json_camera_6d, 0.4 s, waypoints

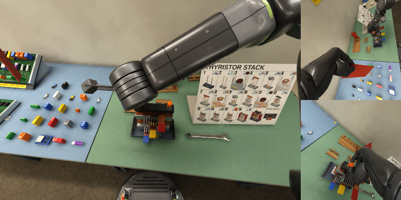R -37 14 432, 0 62 79, 7 -78 62, 5, tips 18 32 106, 18 60 108, 7 45 65, -10 41 58, -22 41 52. L -403 -173 270, 0 62 79, -87 39 -31, 0, tips 15 -39 124, 20 -52 126, 4 -51 124, -13 -47 122, -27 -49 109. Base. Head 0 48. Camera 562, 0 -62 -79
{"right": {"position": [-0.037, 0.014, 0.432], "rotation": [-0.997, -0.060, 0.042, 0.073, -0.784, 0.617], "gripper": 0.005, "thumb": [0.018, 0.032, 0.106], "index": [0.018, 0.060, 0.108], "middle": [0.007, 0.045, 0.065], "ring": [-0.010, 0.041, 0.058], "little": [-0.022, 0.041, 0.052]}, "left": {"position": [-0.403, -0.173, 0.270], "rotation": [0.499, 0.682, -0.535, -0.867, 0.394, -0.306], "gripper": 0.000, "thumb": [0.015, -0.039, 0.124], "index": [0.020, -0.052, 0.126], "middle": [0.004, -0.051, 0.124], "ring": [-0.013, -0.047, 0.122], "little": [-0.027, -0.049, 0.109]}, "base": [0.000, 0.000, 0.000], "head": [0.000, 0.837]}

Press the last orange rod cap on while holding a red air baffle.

{"right": {"position": [-0.037, 0.013, 0.431], "rotation": [-0.997, -0.060, 0.041, 0.073, -0.784, 0.616], "gripper": 0.010, "thumb": [0.018, 0.028, 0.107], "index": [0.018, 0.063, 0.108], "middle": [0.007, 0.045, 0.064], "ring": [-0.010, 0.041, 0.058], "little": [-0.021, 0.041, 0.053]}, "left": {"position": [-0.403, -0.173, 0.269], "rotation": [0.499, 0.683, -0.534, -0.867, 0.394, -0.306], "gripper": 0.000, "thumb": [0.013, -0.060, 0.115], "index": [0.019, -0.034, 0.118], "middle": [0.005, -0.047, 0.122], "ring": [-0.012, -0.043, 0.120], "little": [-0.027, -0.050, 0.109]}, "base": [0.000, 0.000, 0.000], "head": [0.002, 0.837]}
